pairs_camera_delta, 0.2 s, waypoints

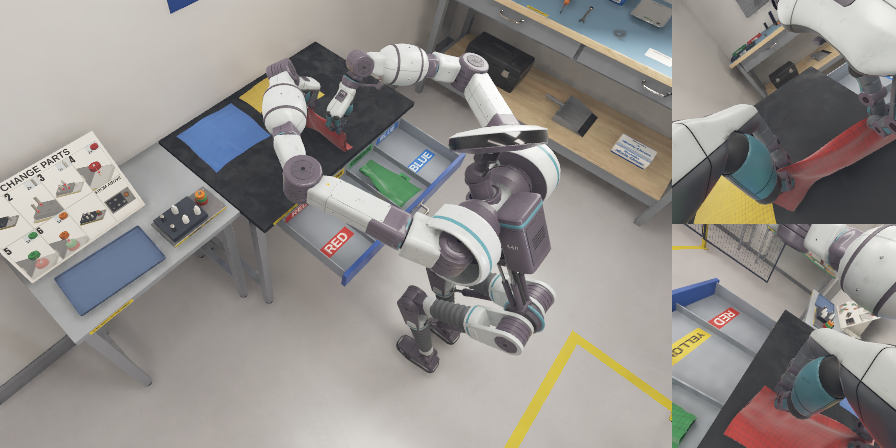R 8 -363 1682, -7 54 84, -66 61 -45, 0, tips 21 47 154, 28 62 155, 6 59 154. L -107 -460 1746, -6 53 85, -66 62 -43, 0, tips 21 -41 153, 29 -59 154, 7 -58 154. Base. Camera 2158, 7 -54 -84

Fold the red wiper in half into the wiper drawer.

R: position x=-11 y=+16 z=+4 rotation rx=+0.0 ry=-0.1 rz=+0.1 thumb thumb_x=+5 thumb_y=+33 thumb_z=-14 index index_x=+1 index_y=-20 index_z=-9 middle middle_x=+1 middle_y=-9 middle_z=-5 | L: position x=-9 y=+14 z=+4 rotation rx=-0.1 ry=+0.0 rz=-0.1 thumb thumb_x=+4 thumb_y=-29 thumb_z=-11 index index_x=-1 index_y=+17 index_z=-8 middle middle_x=+0 middle_y=+7 middle_z=-4 | base forward=+0 left=+0 turn_left=+0.0
